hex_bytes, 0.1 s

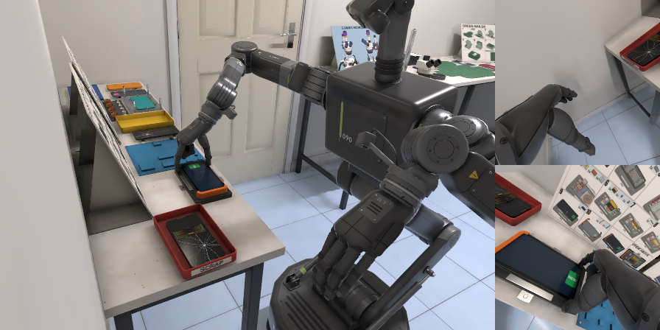R -134 515 905, 4 100 -9, -88 -1 -47, 57, tips 15 -2 125, 14 95 126, 6 45 63, -10 43 56, -22 42 51. L 180 403 403, 0 100 0, 86 0 52, 96, tips 15 12 123, 21 -106 124, 4 -106 125, -13 -107 122, -28 -104 102. Base. Camera 1341, 3 49 87, 100 -6 0

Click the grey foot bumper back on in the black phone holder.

8008008008008617FC907800800800800800800800800800800800800800800800800800800800800800000800800800800800800800800800800800800800800800800800800
